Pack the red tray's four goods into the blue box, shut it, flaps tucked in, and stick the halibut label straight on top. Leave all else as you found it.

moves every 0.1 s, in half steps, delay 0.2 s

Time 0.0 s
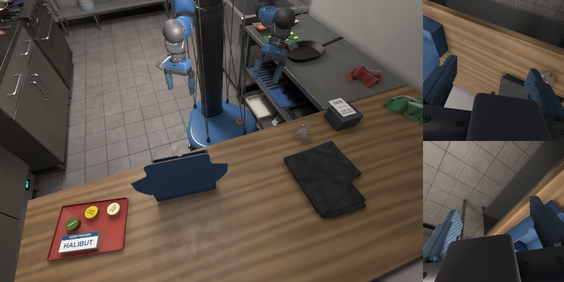C553 R465648430500598481591492458094e469613518 L553642436475584451590538519094e566615541

hold
R500498498500506498500 L504500501502496502500
R501496494501514496500 L509498504505490505500
R500494490501522494500 L516498507508482511500
R502494487500528492500 L522498508509476515500
R502494487500532490500 L524498507511472514500
R501492485500534490500 L524498509513472516500
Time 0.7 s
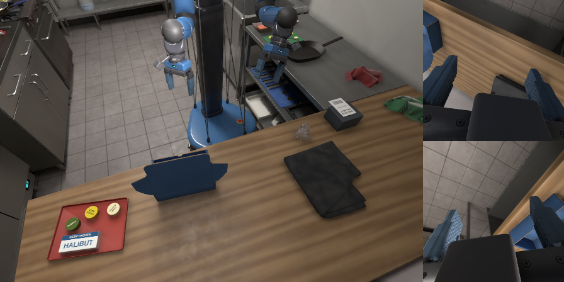C553 R465647428501598481584489447094e469614516 L556642437475584453586542530094e566615541

R501492484502534489500 L526496509511470516500
R501492484502534489500 L526496509511470516500
R501492484500536490500 L526496509513470516500
R501492484500536490500 L526496509513470516500
R501492485502536489500 L526496509513470516500
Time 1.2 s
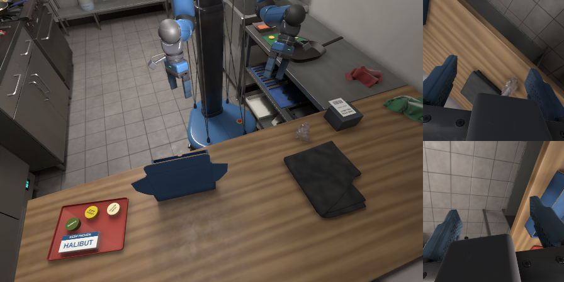C553 R466645424505598481561482423094e469614511 L563641439475586455566549557094e566615541

R501490485502536489500 L526496509511470516500
R501490484500534490500 L526496509511470516500
R501492484500534490500 L526498509514470518500
R501492484500536490500 L526498509514470518500
R501492484500536490500 L526496509513472516500
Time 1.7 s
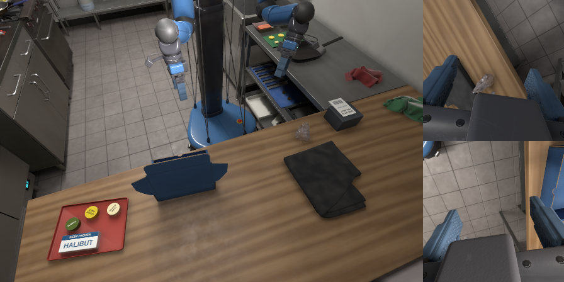C553 R466643420508598480530478407094e469615506 L570640442474587459539549578094e567615540

R499492484502536489500 L526496509511472516500
R499492484502534487500 L524496509511470516500
R501490484500534488500 L524496509513470516500
R501492485500536490500 L526496509513470516500
R501492484500536490500 L526498509513470516500
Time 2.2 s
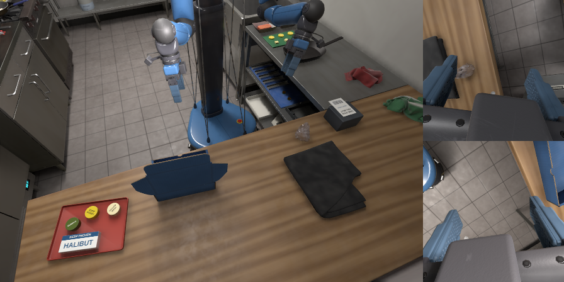C553 R466641415511597477494478403094e468615502 L577639444471588461507542590094e568615538

R501492484500534490500 L524498509513472516500
R501490484502536489500 L526496509511472516500
R501490484502536489500 L526496509511470516500
R501492484500534490500 L526496509513470516500
R499492484500534490500 L524496509513470516500
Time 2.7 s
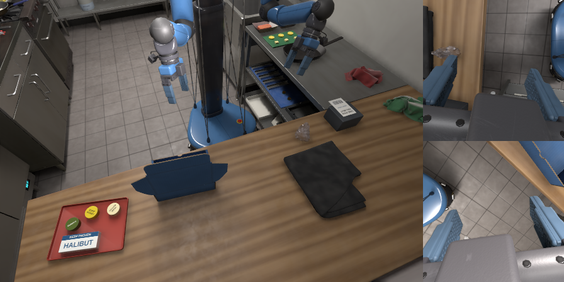C553 R466638410512596474459481411094e468615498 L585639447468587463475529592094e570615535

R498492482500536490500 L524496509511470516500
R500492482500536490500 L526496509513470516500
R501492484502536489500 L526496509513472516500
R499490484502536487500 L524496507511472516500
R499490484500534488500 L520496506509476515500
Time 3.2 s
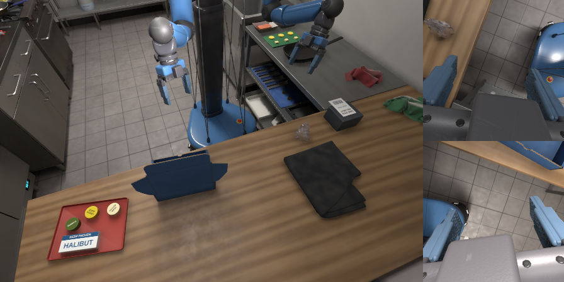C553 R466636406512595470430487430094e467615495 L592637449465587465446512583094e572614534

R499492484500534490500 L515498505508482511500
R499492486500534492500 L509498504505488505500
R499492486500532490500
R499492486500528492500
R500494488501524494500 L500500500
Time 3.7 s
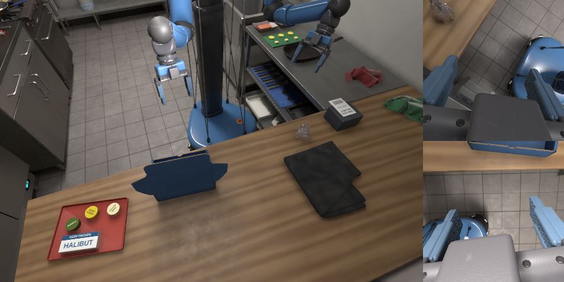C553 R466634401511594467410495456094e467615492 L596637450463586464431500573094e574614532

R501496494501516496500
hold
R500500500
hold
hold
B501497500
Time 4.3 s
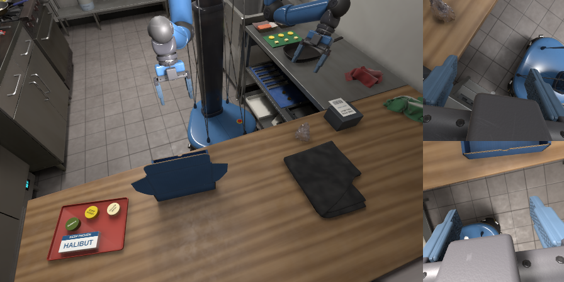C553 R466633399510593466404500471094e467615490 L596637450463586464432501573094e574614532

B504490498
B507481497
B511471495
L493500493502500500500 B514463494
B517455493
B519448492
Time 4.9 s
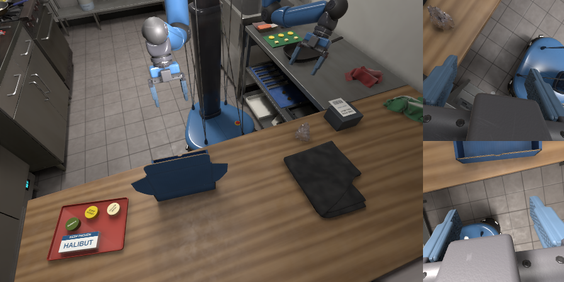C553 R460632395510593466404499471094e461615485 L591637445462585464432501574094e569614526

B520444491
B521441490
B523438490
B523437490
B523438490
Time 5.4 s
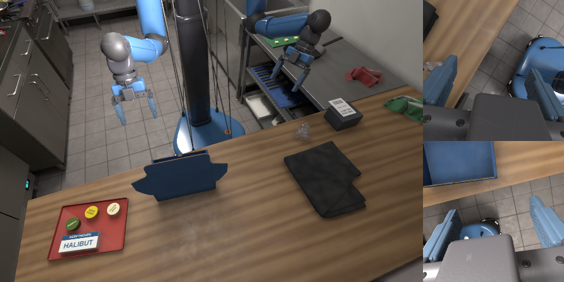C553 R433633374509593466403500475094e437615464 L565637420461586466435500576094e547614502

B522440490
B521443490
B518449491
B516455493
B514463494
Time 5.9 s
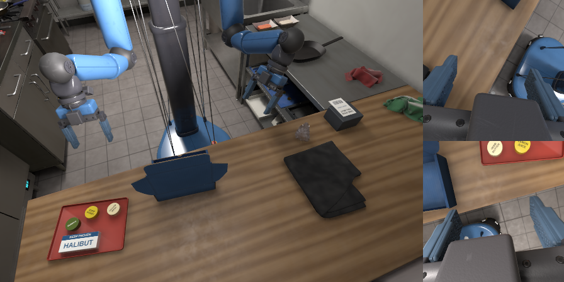C553 R400633351508594466402500478094e409615442 L534637392460586468438500578094e520614475

B511470495
B508479496
B504489498
hold
R505494505498500500500
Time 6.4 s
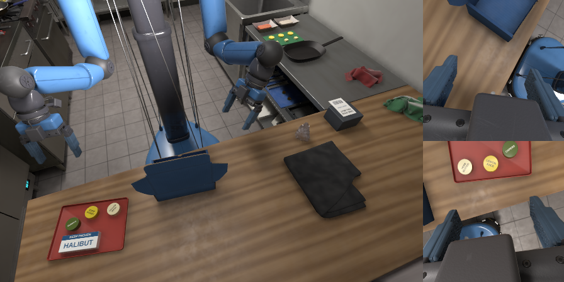C553 R381633339507594465402500480094e392615429 L516637376459586469439500580094e504614461

hold
hold
hold
hold
R498504498 L498504498 B500500500
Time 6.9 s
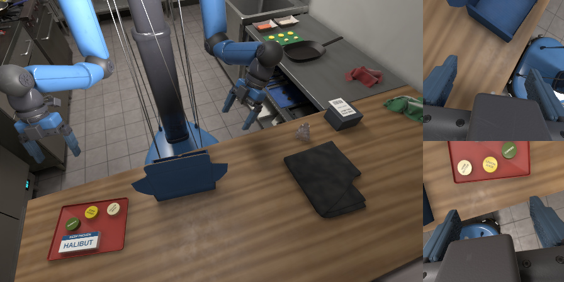C553 R382632340507593464402500480094e392615429 L517637377459586469439500580094e503614460

R500514502e500514500 L500514502e500514500
R503528504e500532500 L503530504e500532500
R503542504e500542502 L502544502e500542500
R500552500e501542504 L500552498e498542502
R500550498e500542502 L498548498e498542502
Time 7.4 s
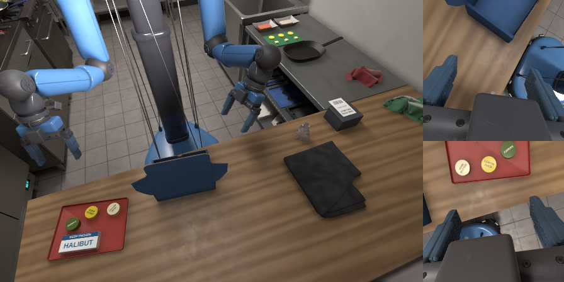C553 R381637339507593465402500480094e392618430 L516641377459586469440500580094e503617460

R498542498e500542500 L498540500e500542500
R500538498e500542498 L500538500e500542500
R500532500e499540496 L502534502e502540498
R500520502e499534494 L502520502e503534495
L500506500
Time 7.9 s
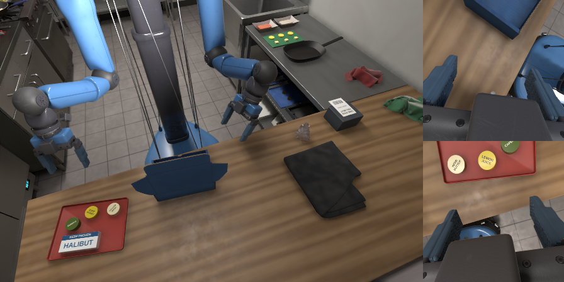C553 R381650339507593465402500481094e392630430 L516654376459586469440500580094e503629461

R500500500
hold
hold
hold
R498510488500504500460
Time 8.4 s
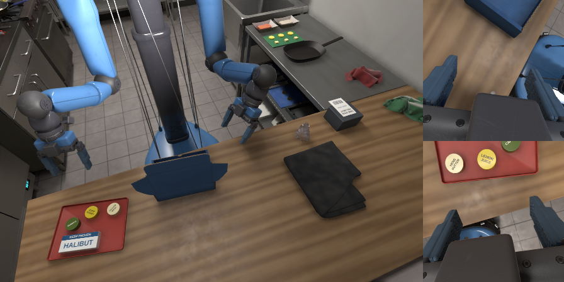C553 R381652339507593465402500481094e392634429 L516656377459586469439500580094e503633460

R495522475500510500460
R491538457502516500460
R487548444502520500500
R485554436500522500473
R485556434500524500500
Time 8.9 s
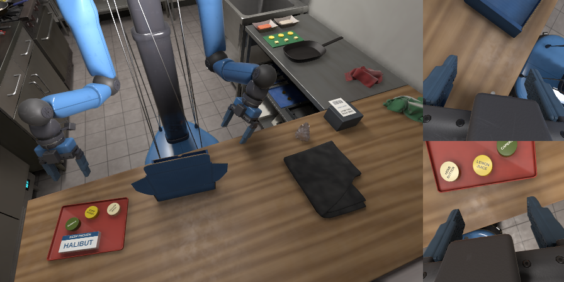C553 R380657334505594465401500488080e392634426 L516656377459586469440500580094e503633460

R485556434500524502500
R488552439500522502500
R491540453500518500500
R492526469500512500500
R495512485500506500500
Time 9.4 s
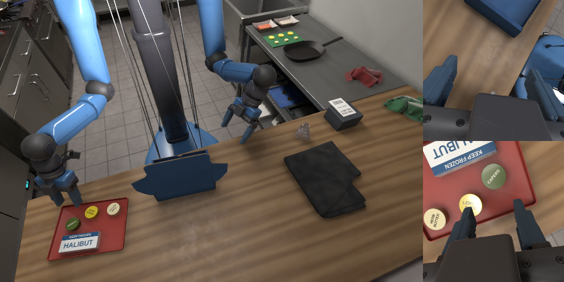C553 R376672316497594466400500509053e390631414 L516656377459586469439500580094e503633460

hold
hold
R500500502
hold
R499508496
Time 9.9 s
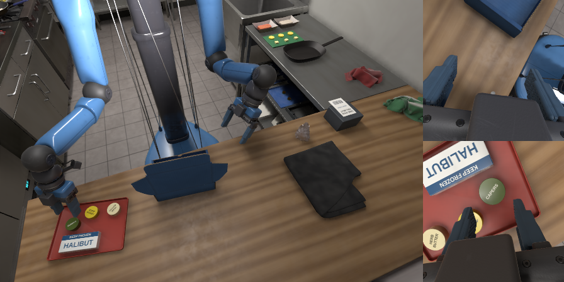C553 R375676312495594467401500515053e390630410 L516656377459586469440500580094e503633460

R498518488
R498528482
R498536478
R498534478498500500497
R497530484
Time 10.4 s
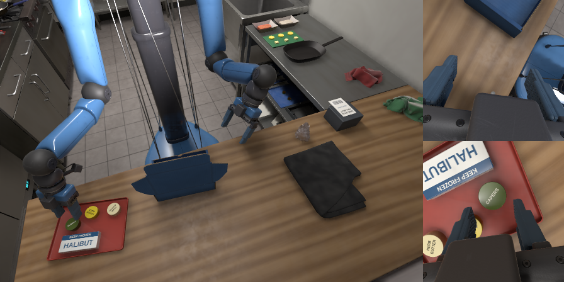C553 R375680310495594467401500515053e389629408 L516656377459586469440500580094e503633460

R498526490
R498522492500500500497
R499516494
R500506498500500500497
R500500500
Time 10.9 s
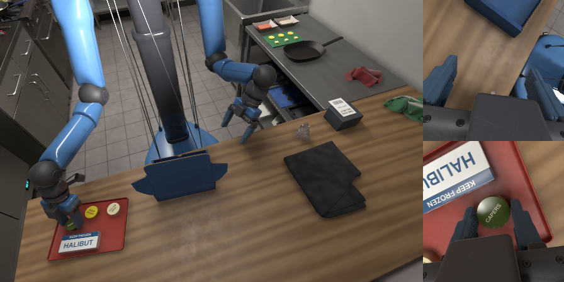C553 R374688305495594466401500515047e389628404 L516656377459586469440500580094e503633460

R500500500500500500497
hold
hold
R500480500
R501458504
R507440515
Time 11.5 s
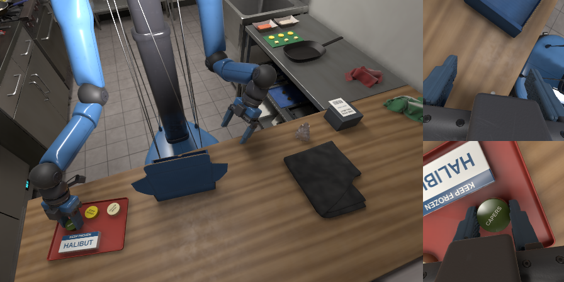C553 R374689305495594466401500515042e389628404 L516656377459586469440500580094e503633460

R515432532500498500500
R528444558500496500500
R540462580500494500500
R552474585500494500500
R561478582500494500500
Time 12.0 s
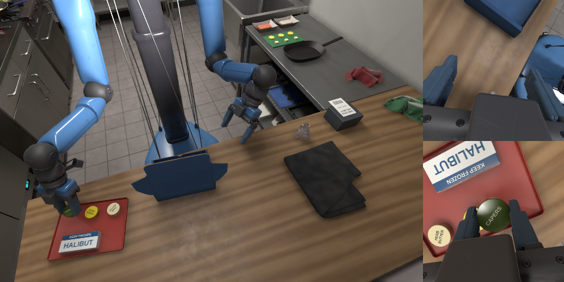C553 R379673314495594466401500513042e390630411 L516656377459586469440500580094e503633460

R575484569502492500500
R588492552502490500500
R599500535500490498500
R603502526500492498500
R604502522502490500500
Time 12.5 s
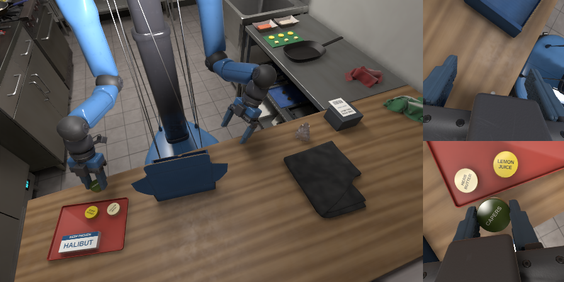C553 R399669332498594466400500505042e394634429 L516656377459586469440500580094e503633460

R606502520502490500500
R604502520500490498500
R604502522500490498500
R604502522500490500500
R604502520500490500500
